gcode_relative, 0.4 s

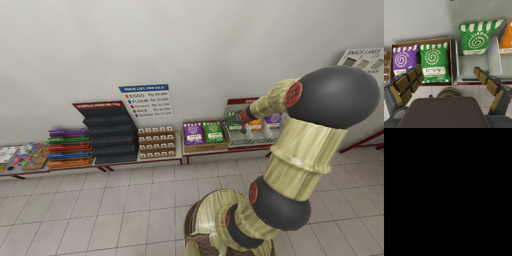R 581 -140 1090, 43 11 -90, -1 -99 -13, 132. Base. Head -6 53. Camera 50 182 1791, 60 -6 -80, -10 -100 0

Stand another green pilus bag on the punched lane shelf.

G91 G1 X32.6 Y53.5 Z-13.1 A-3.6 B14.8 C0.6 S131.8
